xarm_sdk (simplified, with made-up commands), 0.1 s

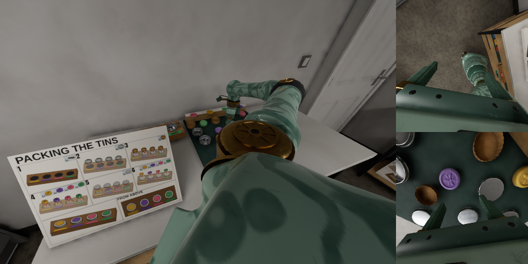R 130 -763 74, 1 0 -100, -1 -100 0, 79. L 357 307 331, 0 0 -100, 0 -100 0, 110. Base. Head -70 39. Camera 82 -83 536, 27 -73 -63, -94 -34 0
right.set_servo_cartesian([130.5, -763.0, 73.7, 180.0, -0.5, -0.5])
right.set_gripper_position(609)
left.set_servo_cartesian([357.2, 306.9, 331.0, -179.9, -0.1, 0.1])
left.set_gripper_position(850)
base.move(0.0, 0.0, 0.0)
head.move(-69.9, 39.0)

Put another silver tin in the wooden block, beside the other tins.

right.set_servo_cartesian([132.7, -761.1, 75.0, 179.8, -0.3, -0.5])
left.set_servo_cartesian([359.5, 309.0, 329.7, -180.1, 0.0, 0.1])
base.move(18.1, 14.2, 1.3)
head.move(-69.8, 39.0)
